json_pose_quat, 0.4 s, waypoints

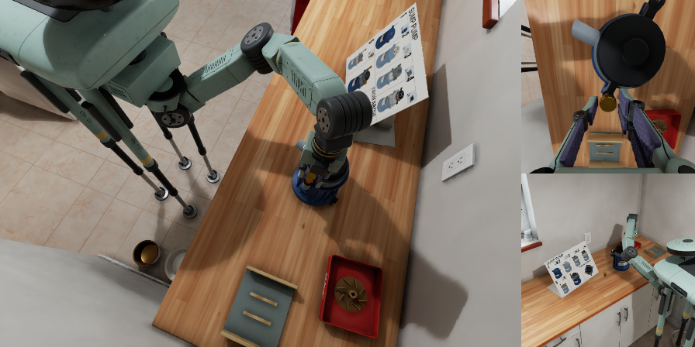R 733 -57 218, 0 0 -100, 99 14 0, 33. Base. Camera 725 -351 798, -17 37 -91, 89 46 2
{"arm": {"position": [0.733, -0.057, 0.218], "rotation": [0.001, -0.655, -0.756, -0.001], "gripper": 0.033}, "base": [0.000, 0.000, 0.000]}

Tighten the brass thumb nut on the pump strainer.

{"arm": {"position": [0.734, -0.057, 0.218], "rotation": [0.001, -0.657, -0.754, -0.001], "gripper": 0.021}}
